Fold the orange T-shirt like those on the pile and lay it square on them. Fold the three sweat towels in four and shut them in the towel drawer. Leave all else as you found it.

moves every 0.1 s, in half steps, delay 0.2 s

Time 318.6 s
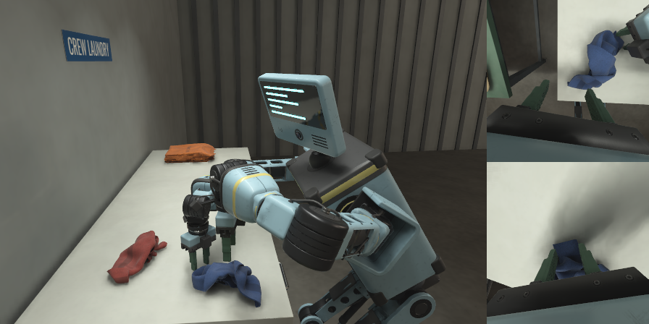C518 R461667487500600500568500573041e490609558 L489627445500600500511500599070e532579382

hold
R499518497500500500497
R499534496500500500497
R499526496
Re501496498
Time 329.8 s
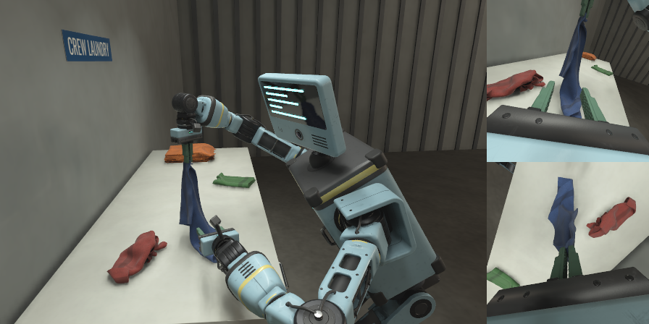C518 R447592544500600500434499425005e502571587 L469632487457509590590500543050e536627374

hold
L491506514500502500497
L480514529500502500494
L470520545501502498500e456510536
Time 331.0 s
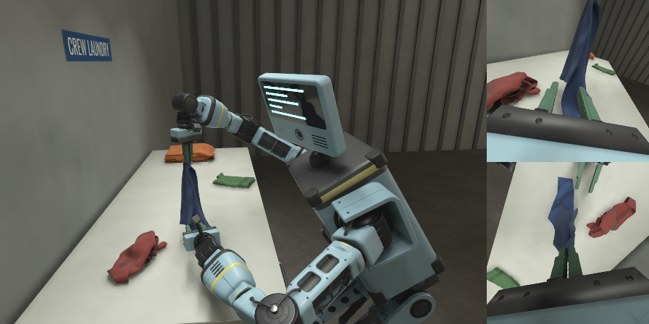C518 R447592544500600500434499425005e502571587 L453642511463509592593500537037e518642398

hold
R500500500
hold
hold
hold
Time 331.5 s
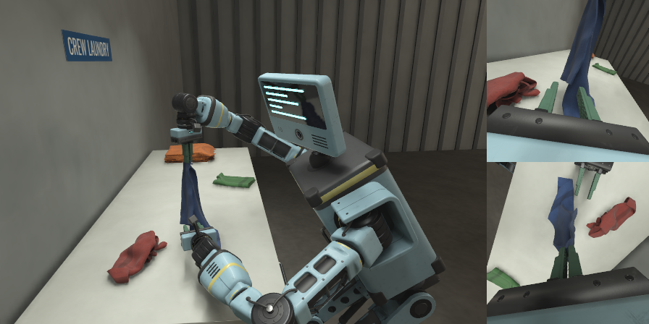C518 R447592544499600500434499425005e502571587 L451643513463509593593500537037e517644400

L493502515
L485506531
L483506538e478494533
L483506537e479492531
L485504531e484496528
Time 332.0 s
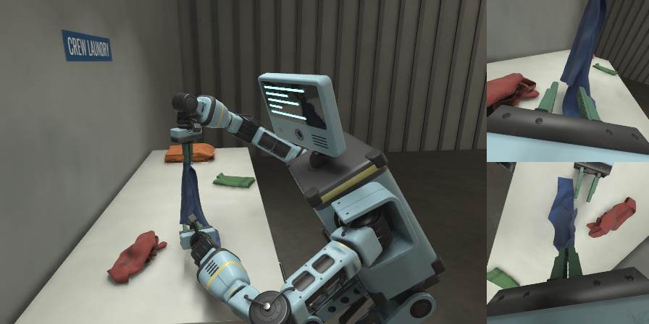C518 R447592544500600500434499425005e502571587 L449644517464508593593500537037e514644405

L487504525500500500497e487500525
L487502521e490502522
L487502519498500499494e490504522
L486502516e493504521
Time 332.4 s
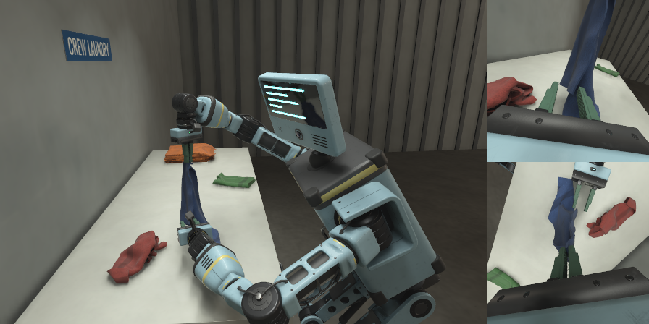C518 R447592544500600500434499425005e502571587 L446645524464508593593500536034e511644411

L489502515500500500486
L495500509
L502500507
hold
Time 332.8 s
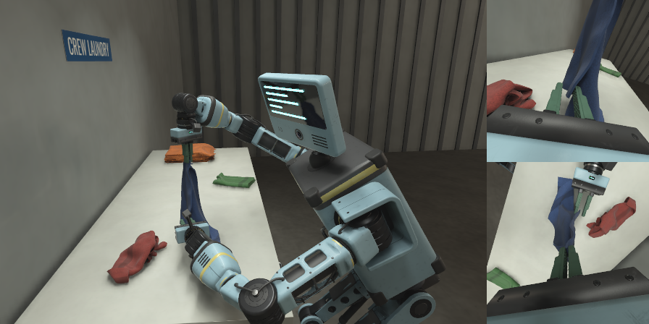C518 R447592544499600500434499425005e502571587 L443645527464509593593500536014e510645415

hold
hold
L500500500500498500493
L500500500500498500493
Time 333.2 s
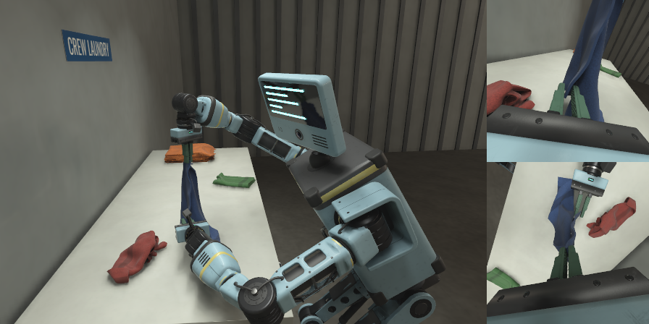C518 R447592544500600500434499425005e502571587 L444645528464509593593500536014e509644415

L502500501500500500495
hold
hold
hold
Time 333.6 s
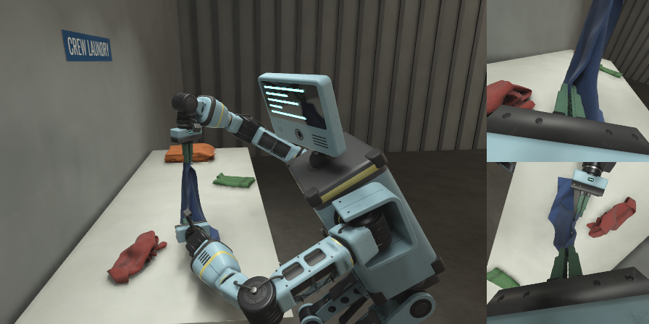C518 R447592544500600500434499425005e502571587 L444645528463509592593500537004e509644415

hold
hold
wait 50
R501502496500496500500 L503496484496502499500
R500504494500492500500 L506492464491504497500
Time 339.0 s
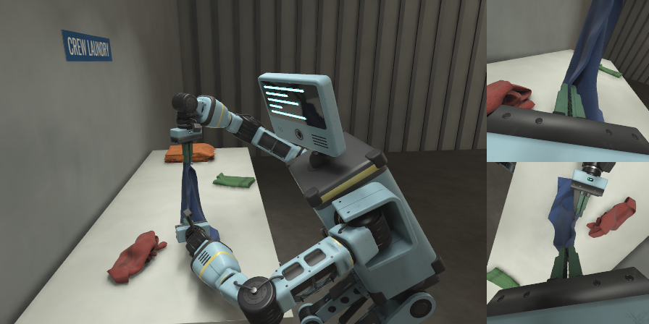C518 R447592544500600500434499425005e502571587 L444645528463509593593500537004e509644415

R501506490500488500500 L509486448485504495500
R500506487500484500500 L511482438481506494500e506446445
R500508487500482500500 L510476434479508493500e509446448
R503508486500482500500 L510474434478508490500e509448455
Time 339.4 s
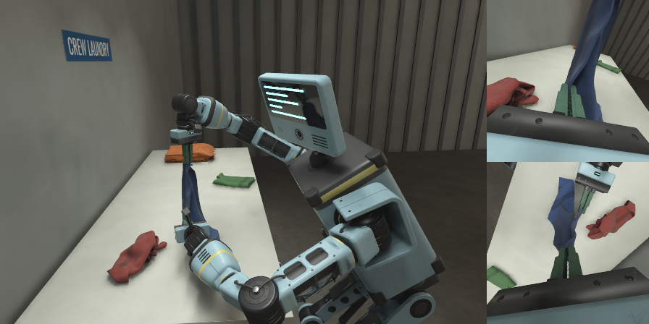C518 R447593543500600500439499421005e501572586 L445643520466518592594500535004e510635405

R503508486500482500500 L508472439475508492500e508446463
R502508488500480500500 L507472443475508494500e505446472
R499506489500480500500 L504468444473508493500
R499508489500480500500 L504466446471508492500
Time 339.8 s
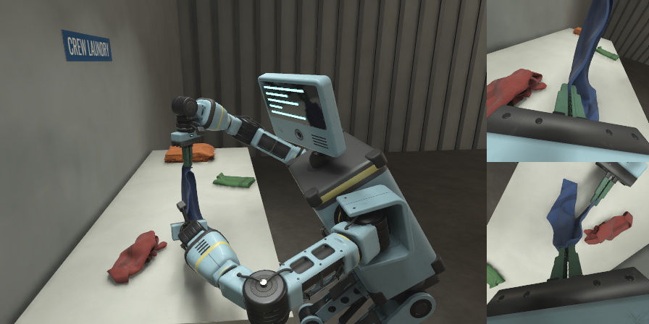C518 R447595540500600499451499413005e500573585 L447637505473535589596500529004e512623397

R501506490500480500500 L504462451473510493500
R501506490500480500500 L505462453473510493500
R501506490500480500500 L503460459473508493500
R501506490500480500500 L503460465473508493500
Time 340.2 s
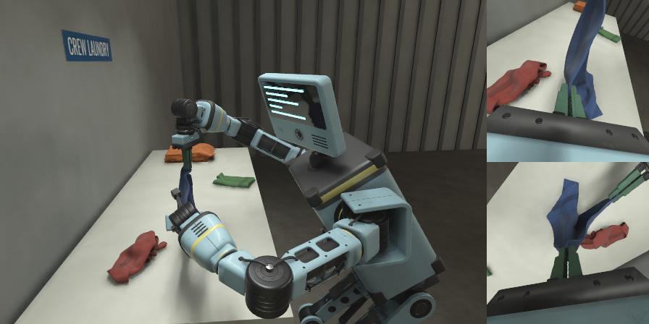C518 R447597537500600499465499406005e499574584 L449629494481555582597500523004e512612395

R501506490500482500500 L504462470472508495500e492442516
R499506491500484500500 L503462472470508496500
R499506491502484501500 L503460472470506496500
R501506490502482501500e499498496 L505460474472506497500
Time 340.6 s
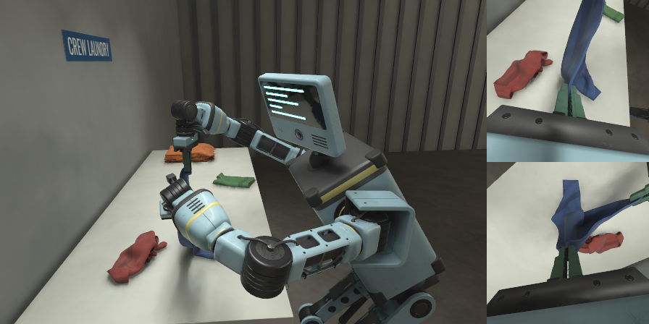C518 R448598535500600499478499402005e499575583 L449621486488571569599500517004e510600398

R501506490500482500500e501496498 L504460476472508497500
R501506492500484500500 L503458480472508497500
R501506492500484500500 L502458482472506497500
R501506492500484500500 L503458484472506497500
